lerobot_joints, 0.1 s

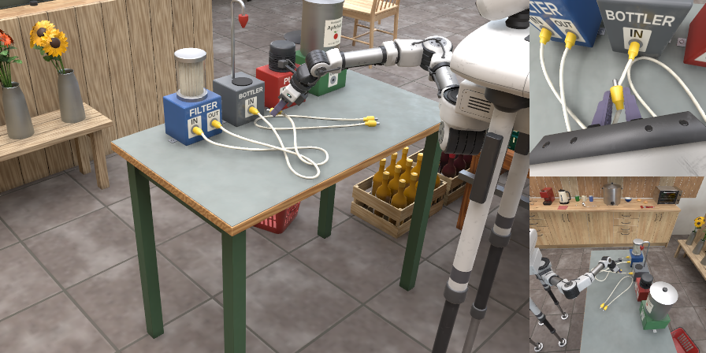R joints 57 105 -91 107 -99 56 40, 845 11 92, 56 16 -81, 28 -96 1, 20. Torso joints 585. Camera -201 1397 894, 53 -67 -52, -78 -63 2
{"j1.pos": 57.1, "j2.pos": 105.0, "j3.pos": -91.1, "j4.pos": 107.0, "j5.pos": -98.6, "j6.pos": 55.9, "j7.pos": 40.4, "grip.pos": 18, "t1.pos": 585.3}

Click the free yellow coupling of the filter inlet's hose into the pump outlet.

{"j1.pos": 64.1, "j2.pos": 105.1, "j3.pos": -91.1, "j4.pos": 108.2, "j5.pos": -99.8, "j6.pos": 55.9, "j7.pos": 42.6, "grip.pos": 0, "t1.pos": 585.3}
